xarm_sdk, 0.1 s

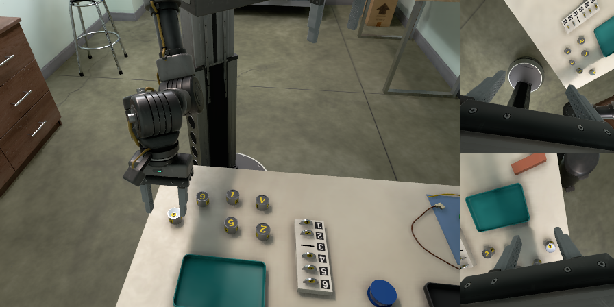R 524 -488 961, 16 -13 -98, -65 -76 0, 60. L 505 -56 1227, 0 0 -100, 0 -100 0, 110. Camera 930 -604 1483, -61 41 -68, 56 83 0
right.set_servo_cartesian([523.7, -487.8, 961.5, -179.8, -12.0, -40.5])
right.set_gripper_position(461)
left.set_servo_cartesian([504.7, -56.2, 1226.8, -180.0, 0.0, 0.0])
left.set_gripper_position(850)

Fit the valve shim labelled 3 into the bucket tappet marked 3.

finish()
